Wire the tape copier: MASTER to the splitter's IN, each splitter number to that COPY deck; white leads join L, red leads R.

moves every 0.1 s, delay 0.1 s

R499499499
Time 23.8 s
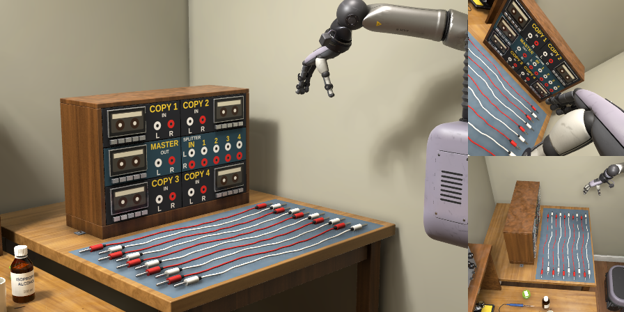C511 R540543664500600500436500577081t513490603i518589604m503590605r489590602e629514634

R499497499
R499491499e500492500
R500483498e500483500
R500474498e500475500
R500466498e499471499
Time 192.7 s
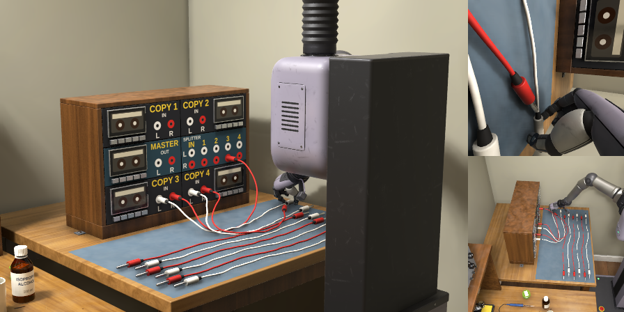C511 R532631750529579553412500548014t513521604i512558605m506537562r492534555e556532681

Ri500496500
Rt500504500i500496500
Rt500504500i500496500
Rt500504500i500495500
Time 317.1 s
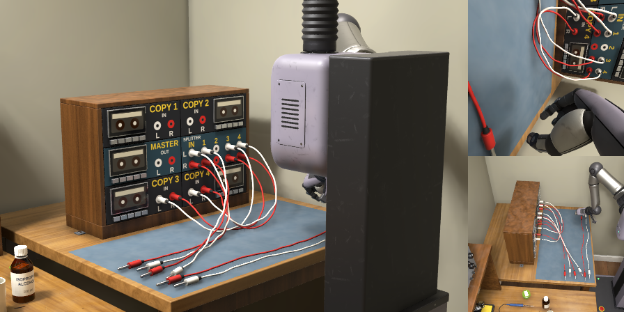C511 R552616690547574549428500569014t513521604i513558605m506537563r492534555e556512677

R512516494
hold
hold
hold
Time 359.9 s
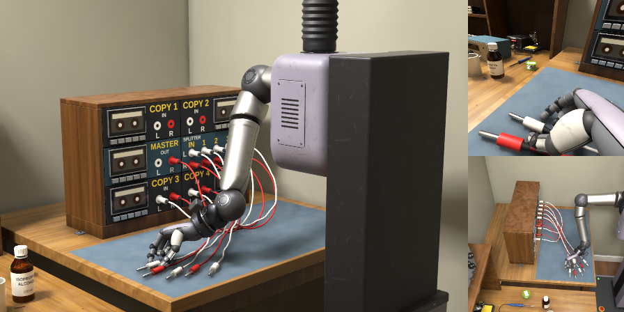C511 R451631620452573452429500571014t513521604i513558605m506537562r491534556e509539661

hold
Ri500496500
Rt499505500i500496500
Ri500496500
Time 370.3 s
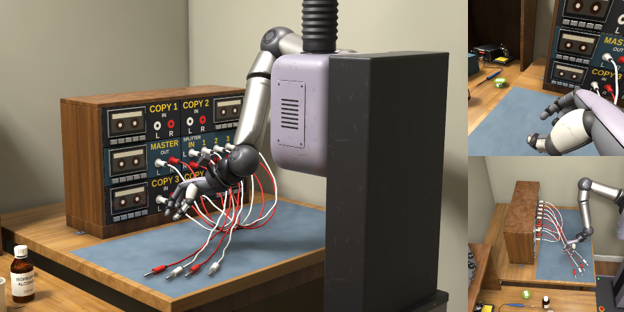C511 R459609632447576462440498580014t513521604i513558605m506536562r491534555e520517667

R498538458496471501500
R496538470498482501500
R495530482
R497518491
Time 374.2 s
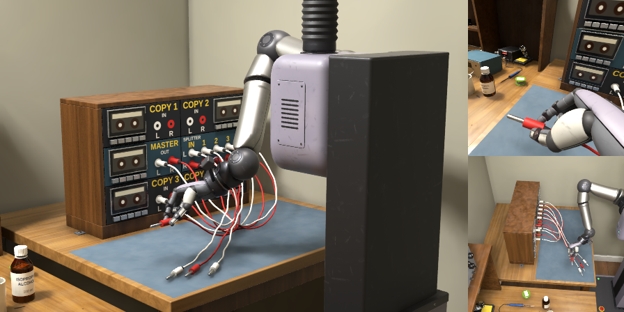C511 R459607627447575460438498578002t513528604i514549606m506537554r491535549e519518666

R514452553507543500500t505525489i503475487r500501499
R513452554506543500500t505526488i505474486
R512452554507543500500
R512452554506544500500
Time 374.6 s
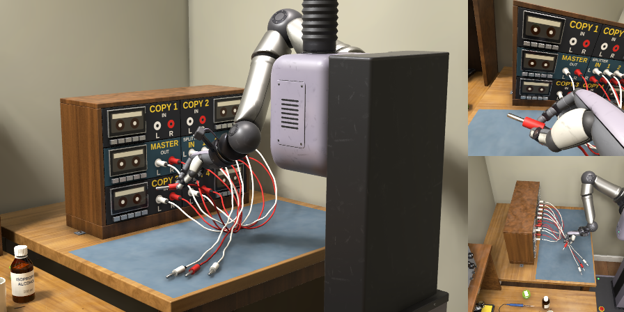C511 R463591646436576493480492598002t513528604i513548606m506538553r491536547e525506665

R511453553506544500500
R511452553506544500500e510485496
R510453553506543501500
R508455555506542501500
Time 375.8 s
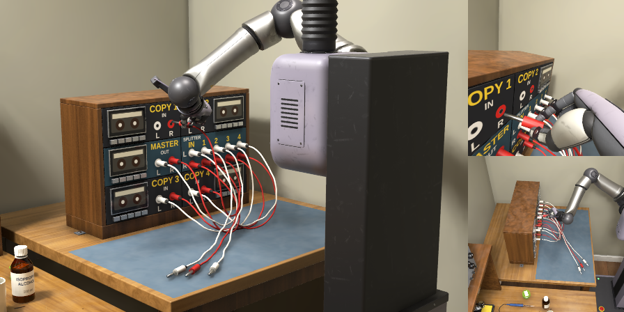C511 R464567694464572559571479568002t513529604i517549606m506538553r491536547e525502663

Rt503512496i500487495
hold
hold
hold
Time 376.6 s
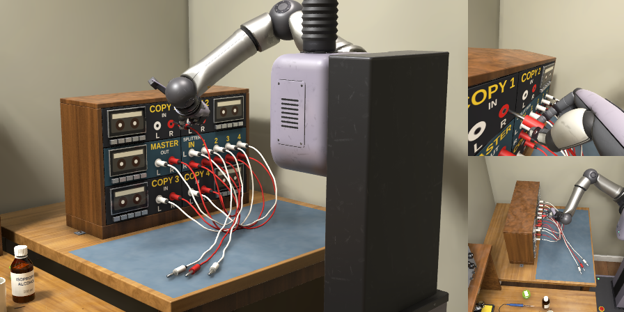C511 R463567695466574558571479567003t515528604i513549606m506537553r491536547e524503663

R491499509
R489499511498501498500
R489499511
R490499510
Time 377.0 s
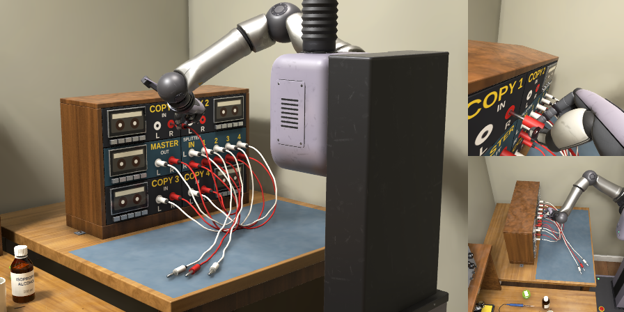C511 R461567698472579555572479567003t515528604i513549606m506537553r491536547e522504663

R492498507t501514496i502486495
Rt502517494i503483493
Rt503519493i504480492
Rt503521492i504478490
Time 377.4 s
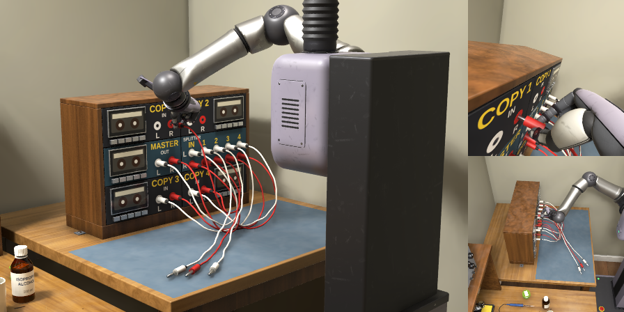C511 R459567700472579555572479567002t513528604i513549606m506537553r491536547e520505662

Rt504524490i505476488
Rt504526488i505474486
R499501501t502514496i502486495
R500501500t500499500i500501500
R500500499t500498500i500502500
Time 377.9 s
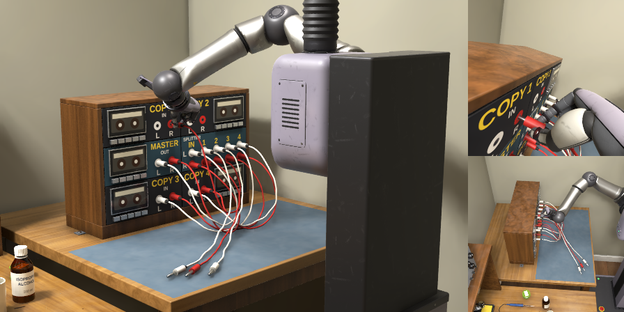C511 R459567700472579555572479567002t513528604i513549606m506537553r491536547e520505662

R501500498t500497500i500502500
R504500495t500497500i499503500
R508500489t500497500
R509500488t500499500i499504500m500500501r500499501
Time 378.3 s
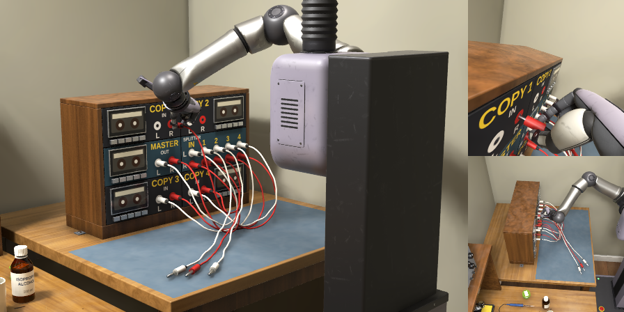C511 R459567700472579555571479567007t513525605i513552606m506537553r491536547e521505663

R507500490i500502500m500500502r500499504
Rm500499506r500498505
Rm500499504r500499505
Ri500499499m500498504r500499504
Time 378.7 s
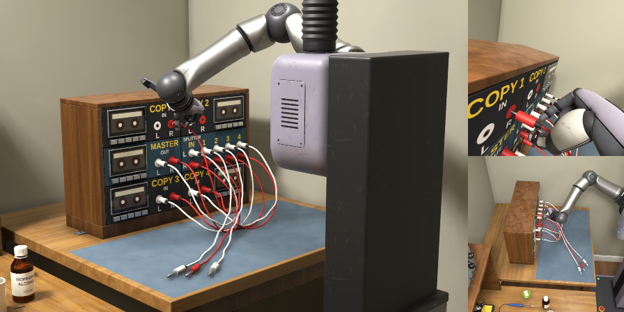C511 R461568697472579555571479567010t513524605i513555606m506537555r492534551e522504663

Rm500499503r500500503
Rt500504500i501494500m499501505r500500502
R500498499t500505500i500496500
Rt500505500i500495500m500501502
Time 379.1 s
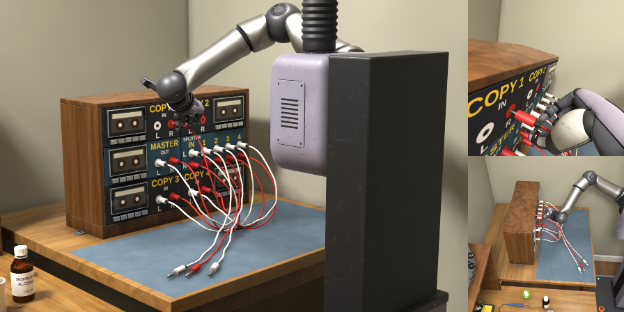C511 R461568697472579555571479567007t513525605i513553605m505536560r492534555e522504663

Rt500505500i501494500
Rt500505500
Rt500505500i501495500
Rt500504498i500494498
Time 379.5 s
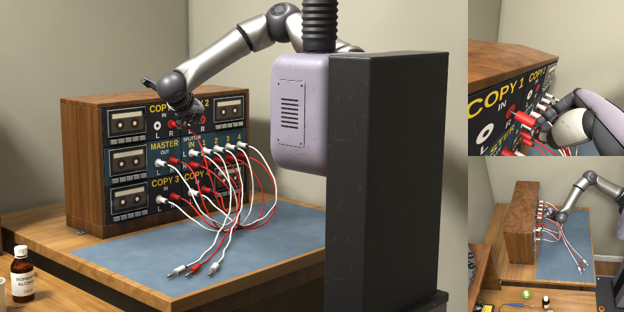C511 R461567697472579555571479567000t513530605i514548606m505537562r492534555e522504663

Rt501511496i502487495m500500498r500500498
Rt502517492i503482491m500500497
Rt502520492i504480491r500500497
Rm500500497
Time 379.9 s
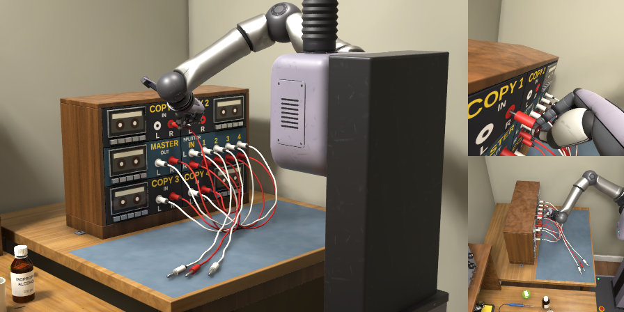C511 R461567697472579555571479567000t513531604i515546606m505537561r492534554e522504663

Rr500500498
Rm500500497r500500498
Rr500500498
R499499500
R496499503m500500498r500501498
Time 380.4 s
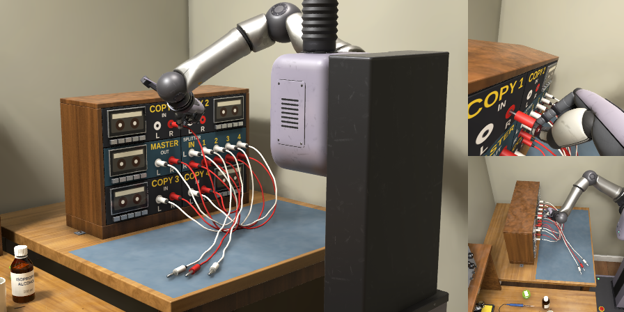C511 R461567697472579555572479567000t513532604i514546606m505537556r492534550e522504663

R492499507
R488499511
R485500514m500501498r500501498
R486501513
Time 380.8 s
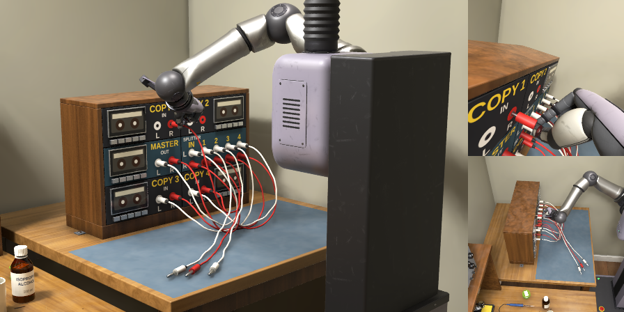C511 R460567699472579555572479566000t511532604i513546606m506537555r492535548e521505662

hold
hold
hold
hold
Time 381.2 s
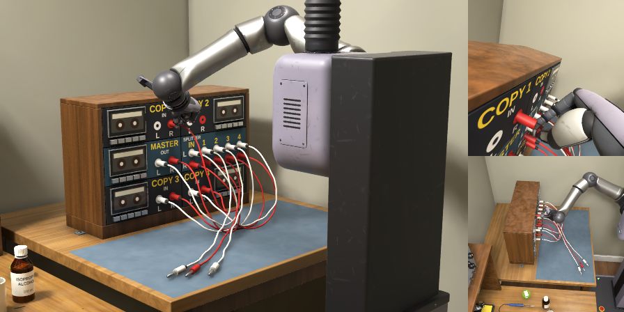C511 R459567700473579555572479566000t511532604i513546606m506538553r491536547e520506662

hold
R496501502t504516494i504482492r500500501
R499501499t503506497i502493496m500498503r500499504
R500501498t502495500i500505499m500499507r500498506
R501499497t501491501i499509500m500499508r500498506
R504491492t501490501i499509500r500500505
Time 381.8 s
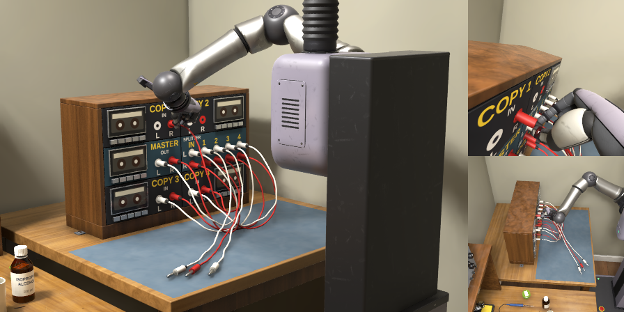C511 R459567700472579555572479567000t512530604i513549605m506536558r492534552e520505662

R508484483499501500500t500494500i499508500r500500503
R512484469493505500500i500502500
R514492457486510499500t501500500
R513508448478516498500t500501500
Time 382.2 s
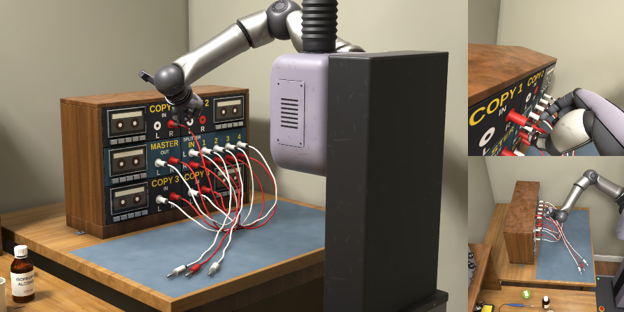C511 R461564694473581553573482566012t512522604i513557605m506536562r492534555e522502662

R510523444473520498500i500499500e489506495
R508534443470522498500e486514498
R507538443468523498500
R508539443467523498500
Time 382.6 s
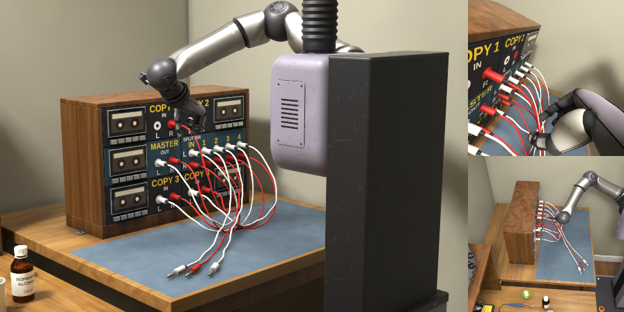C511 R465571677484593532585497552010t512523604i513556605m506536562r492534555e520503661

R509540444467524497500
R509540444467524497500
R509541444467524497500
R509541444467523498500
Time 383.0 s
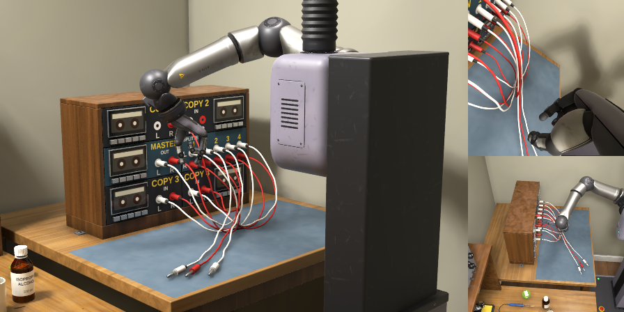C511 R468584658491600500596509527010t512523604i513556605m506536562r492534555e517512663

R509541444467523498500
R510541444467523498500
R510542444468524498500e513550515
R510542444468524498500
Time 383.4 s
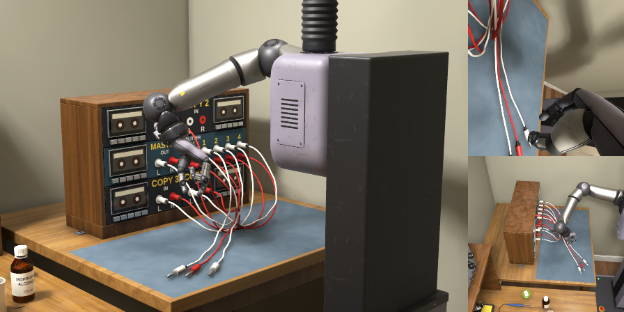C511 R470598639489594467599511498010t512523604i513556605m506536562r492534555e518525667

R510543445468523498500
R508546449472521498500
R506548454477517499500
R503544466485511499500
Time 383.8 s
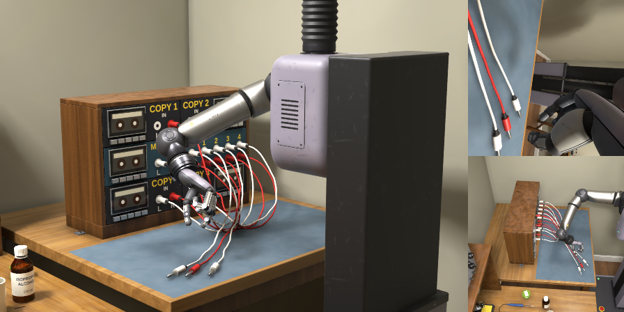C511 R473611621479579442595504471010t512523604i513556605m506536562r492534555e522542671

R500537477
R499524488
hold
hold
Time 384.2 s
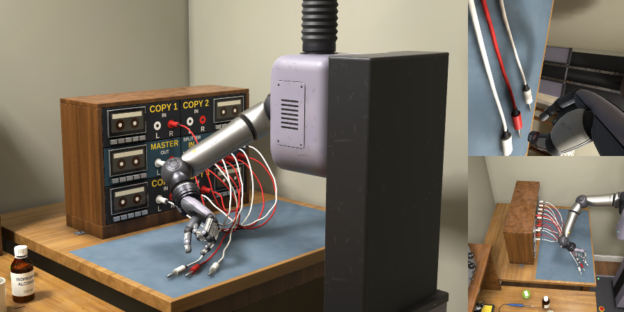C511 R473622614476573436593499464010t512523604i513556605m506536562r492534555e522553668

hold
hold
R499506500
R499512501
R499517501
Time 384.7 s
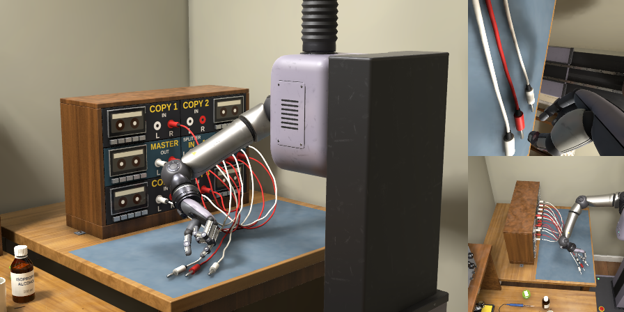C511 R473623614475573436593500464010t512523604i513556605m506536562r492534555e522554668

R499518501501500501500
R500517500
R500515500
R501511499
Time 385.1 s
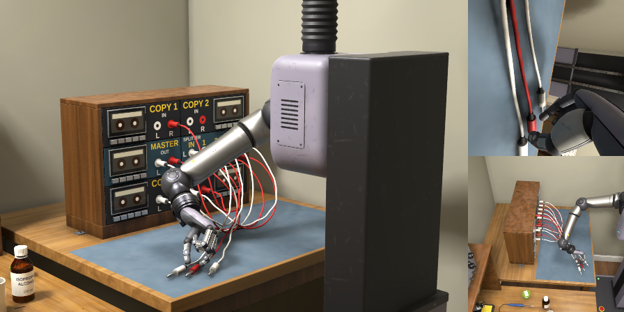C511 R472629614475573437593500464010t512523604i513556605m506536562r492534555e521557666

hold
hold
R500501499
hold
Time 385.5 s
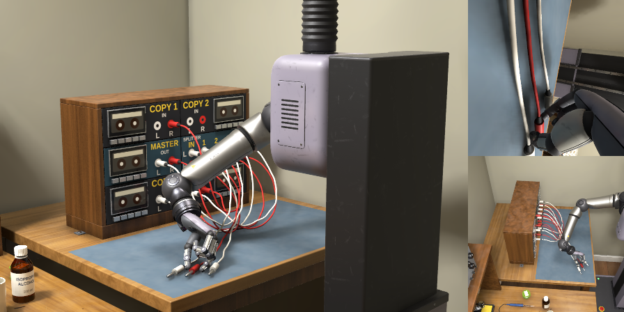C511 R473631614475573437593501464010t512523604i512556605m506536562r492534555e521558666

hold
Rt500504500i500495500
hold
Rt501504500i501495500
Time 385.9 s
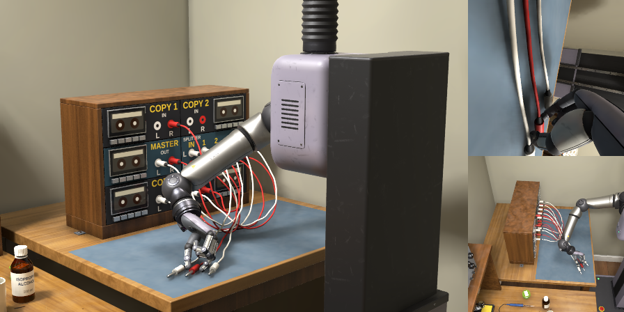C511 R473631614475573437593501464008t512525604i512555606m506536562r492534555e521558666

Rt500504500i501493500
Rt500504500
Rt500504500i501492499
Rt501504499i502490497
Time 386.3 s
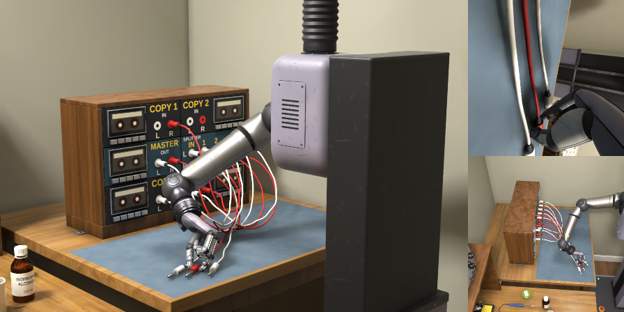C511 R473631614475573437593501464003t512529605i513553607m506536562r492534555e521558666

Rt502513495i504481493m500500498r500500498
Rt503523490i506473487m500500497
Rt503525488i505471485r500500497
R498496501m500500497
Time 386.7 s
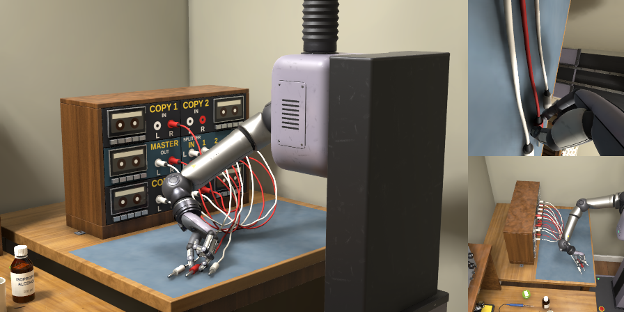C511 R473631614475573437593501464001t513530604i513550606m506536560r492534554e521558666

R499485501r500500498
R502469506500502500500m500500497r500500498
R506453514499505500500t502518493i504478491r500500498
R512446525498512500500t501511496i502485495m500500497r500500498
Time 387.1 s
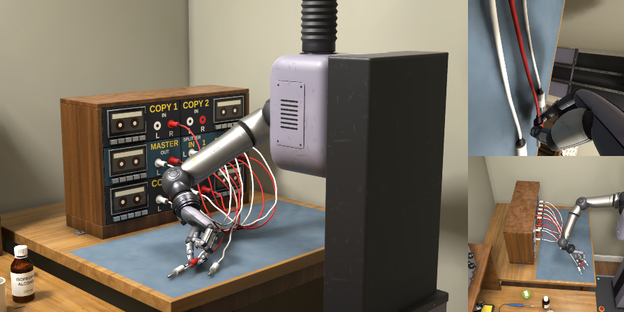C511 R473626615474573437593501463000t513530604i513550606m506536556r492534551e521556667

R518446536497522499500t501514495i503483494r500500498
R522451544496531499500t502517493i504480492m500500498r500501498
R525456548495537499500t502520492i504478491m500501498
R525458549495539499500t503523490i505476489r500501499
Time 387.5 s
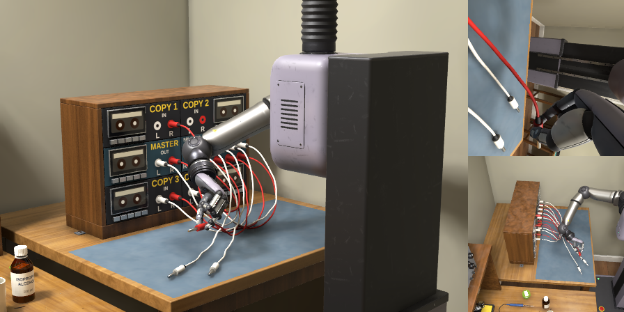C511 R478609627460572443581499442001t513529604i513550606m506537554r492534549e536546677

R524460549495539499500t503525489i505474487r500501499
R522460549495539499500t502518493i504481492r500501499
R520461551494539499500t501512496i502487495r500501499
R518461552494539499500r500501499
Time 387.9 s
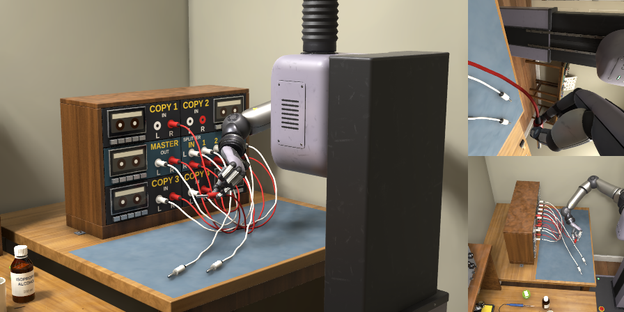C511 R485597644439570461549494413002t513529604i513550606m506538553r492535547e563540681

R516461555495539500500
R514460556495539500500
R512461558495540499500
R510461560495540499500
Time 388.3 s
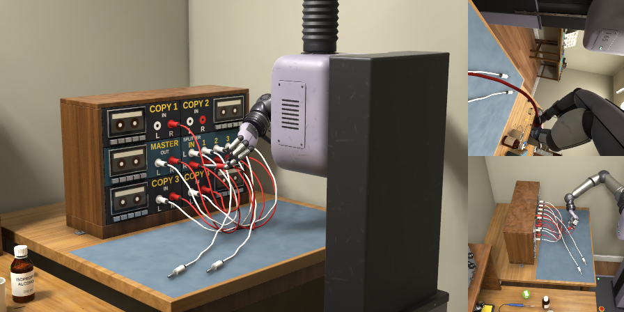C511 R490584662428568486508489401002t513529604i513550606m506538553r492536547e584536676

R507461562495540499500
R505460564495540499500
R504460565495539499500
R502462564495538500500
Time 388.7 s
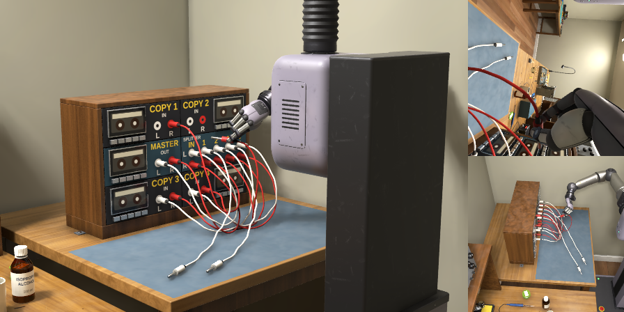C511 R492572683430569515465483408002t513529604i513550606m506538553r492536547e595534670

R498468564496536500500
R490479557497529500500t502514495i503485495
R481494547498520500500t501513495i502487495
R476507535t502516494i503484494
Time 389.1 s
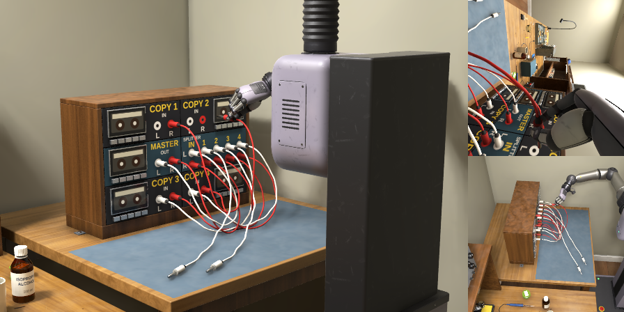C511 R492563704439571536434480428002t513529604i514550606m506538553r492536547e596533669

R475514526t502518493i503481492
R480513517500502500500t503521492i504479491
Rt502513496i501486495
hold
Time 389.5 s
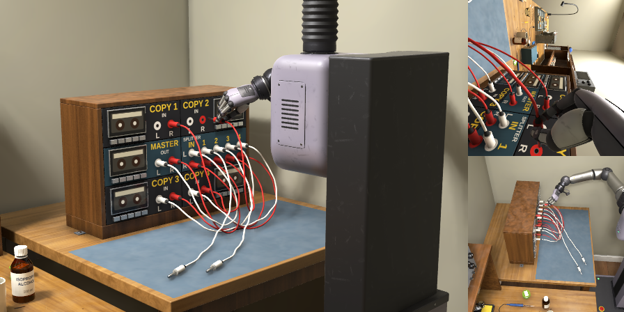C511 R484566713442571539429479432002t513529604i513550606m506538553r492536547e588532674

hold
hold
hold
R496500503499498498500
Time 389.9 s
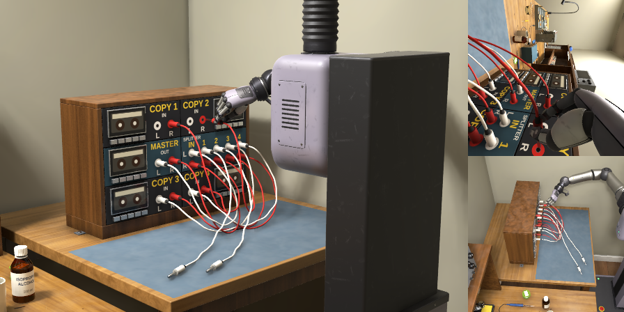C511 R484567713442571539429479433002t513529604i514550606m506538553r492536547e587532674

R492499507498497497500
R488499511498497497500
R486499513
R486499513499500499500
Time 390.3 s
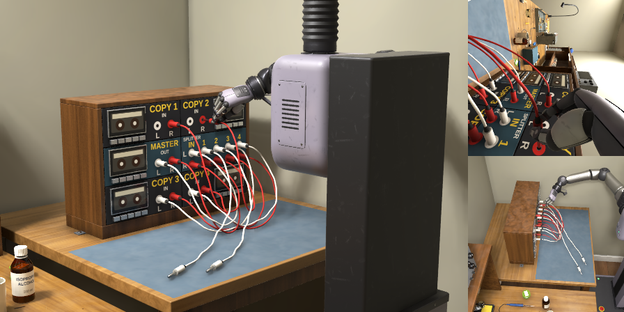C511 R482567716442573536430479431002t513529604i514550606m506538553r492536547e583531676

R487498512
R491498508
Rt501516494i502484494
Rt500518493i502481493
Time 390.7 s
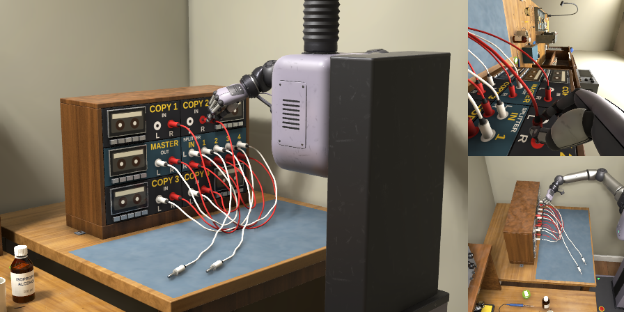C511 R479567719443574536430479431002t515529604i514550606m506538553r492536547e577531678

R497500502t501521491i503479491
Rt501523490i504476489
Rt502525488i505475487
R498500501t500513495i502487495
R499500500t499500500i500501500
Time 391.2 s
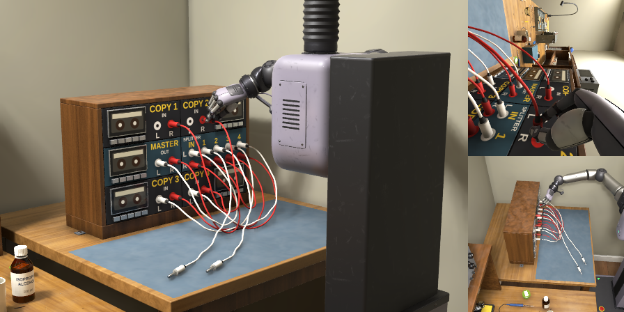C511 R478567719443574535430479431001t515529604i513549606m506538553r492536547e577531678

R501499499t500498500i500502500
R501499498t500497500i500503500
R504500494t500497500i499503500
R508501489t500497500i499503500
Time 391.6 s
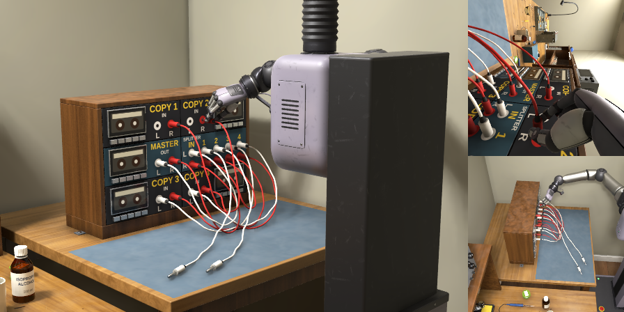C511 R478567719443574536430479432006t515526604i513553606m506538553r492536547e577531678

R509501487t500499500m500499502r500499502
R507500489t499499500m500500504r500498505
Rm500498505r500498506
Ri500499499m500500506r500499505
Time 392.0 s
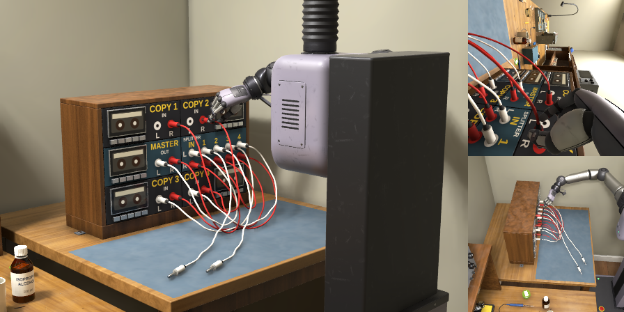C511 R481567716443574536430479432009t514525604i512556606m506537555r492535550e581531677

Rt499500500r500500504
Rm499501504
Rt499503500i500496500r500500502
Rt499504500
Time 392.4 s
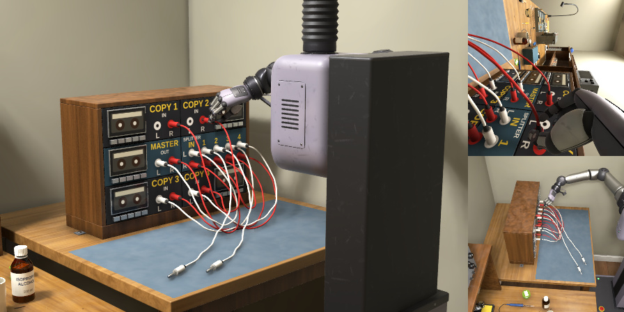C511 R481567716443574536430479432008t513525604i513554605m505537561r492534555e582531677

Rt500504500i501496500m500500501
Rt500504500i501495500
Rt500504500i500495500
Rt500504500i500495500
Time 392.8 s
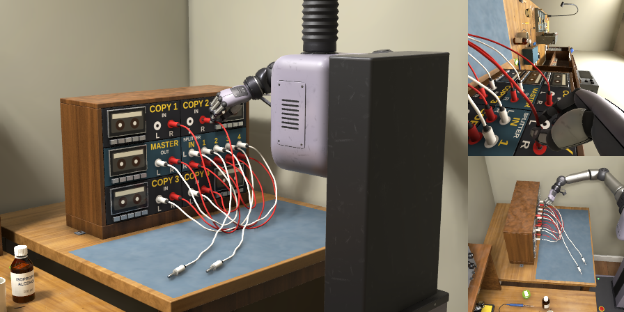C511 R481567716443574536430479432001t513529604i514549605m505537562r492534556e582531677

Rt500501500i501495500
Rt500506498i501494498r500500499
Rt501513495i502488494m500500497r500500497
Rt502521492i504480491
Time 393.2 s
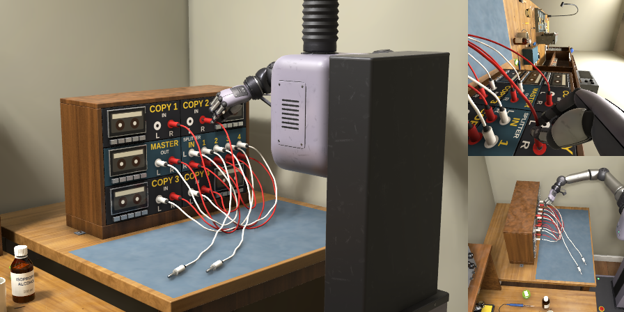C511 R481567716443574536430479432000t513530605i514546606m505537562r492534555e582531677

R499499500r500500498
R495499503i504481492m500500497r500500498
R490499508r500500498
R486500513m500500497r500500498
